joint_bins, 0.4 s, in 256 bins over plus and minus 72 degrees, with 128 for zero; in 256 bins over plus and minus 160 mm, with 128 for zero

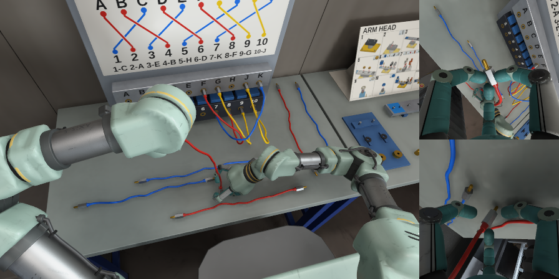R joints 62 30 -76 123 84 -81 -79, 413 28 876, 15 54 -83, -96 -11 -25, 42, tips 0 -29 132, 25 14 133, -25 14 133. L joints 127 42 -84 125 146 -130 -50, 429 200 1209, 50 13 -85, 86 -1 51, 14, tips 0 18 133, 12 -7 132, -11 -7 131. Torso joints 353. Base. Camera 74 168 1698, 55 -16 -82, -23 -97 3

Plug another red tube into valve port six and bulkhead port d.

128 128 128 128 128 128 128 57 128 135 128 122 125 128 133 125 128 128 128 128 128 128 128 128 1 128 128 128 128 128 128 128 128 128 128 128 128 128
